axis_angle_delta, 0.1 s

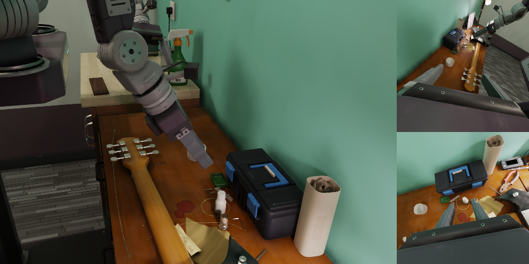R 414 -386 904, 55 3 -83, -3 -100 -5, 47. L 396 52 980, 8 -82 -56, -96 -21 16, 110. Camera 219 -947 1251, 28 85 -45, 95 -30 3

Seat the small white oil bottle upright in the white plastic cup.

right position: 1.4 -0.1 -3.4; rotation: -0.44 0.01 0.90 5.0
left position: 0.0 0.0 0.0; rotation: -0.75 -0.19 -0.63 0.1
